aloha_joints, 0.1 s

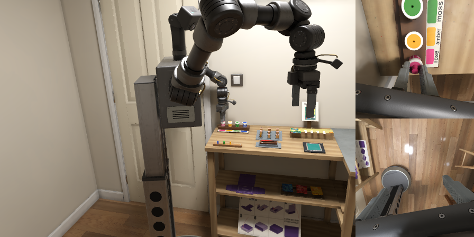R joints -20 137 25 104 -74 41 129, 440 -455 1334, 0 0 -100, 0 -100 0, 110. L joints 82 88 -118 94 -54 -3 65, 298 641 922, 0 0 -100, -51 -86 0, 21. Torso joints 882. Base. Camera 117 -1307 1611, -7 94 -32, 100 5 -8
[1.426, 1.532, -2.060, 1.643, -0.939, -0.049, 1.126, 0.19, -0.344, 2.395, 0.440, 1.822, -1.296, 0.722, 2.257, 1.00, 0.882, 0.000, 0.000, 0.000]

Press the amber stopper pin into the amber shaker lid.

[1.433, 1.539, -2.052, 1.650, -0.954, -0.051, 1.126, 0.19, -0.345, 2.395, 0.441, 1.822, -1.296, 0.721, 2.258, 1.00, 0.882, 0.000, 0.000, 0.000]
